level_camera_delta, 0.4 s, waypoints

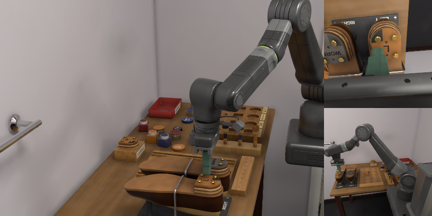R 103 600 1109, 0 100 0, -31 0 -95, 0. Base. Camera 783, -1 35 94, 100 4 0

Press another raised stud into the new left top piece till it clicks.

R522507491500500500501 B500500500
